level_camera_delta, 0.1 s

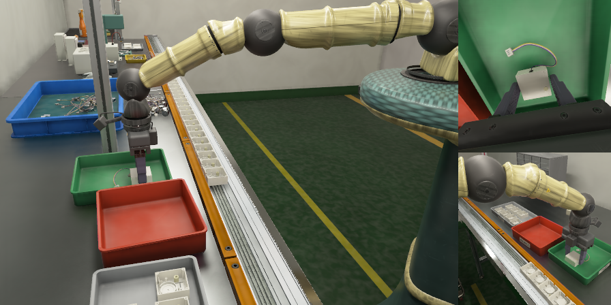R -214 450 835, 0 100 -1, -29 0 96, 57. Camera 476, 1 42 91, 100 -2 0

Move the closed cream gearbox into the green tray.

R500500500500500500508
